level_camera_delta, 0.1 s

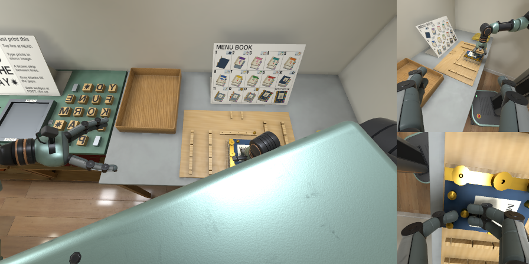R 210 760 213, 0 100 0, -15 0 99, 14, tips 0 -16 130, 12 15 131, -12 15 131. L -256 461 190, 80 50 32, 37 0 -93, 126, tips 0 75 145, 12 -74 147, -12 -74 147. Base. Camera 816, 0 90 44, 100 0 0

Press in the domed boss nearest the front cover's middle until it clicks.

R500498501500500500498t500500500i500499500m500499500 Lt500500500 B500500500
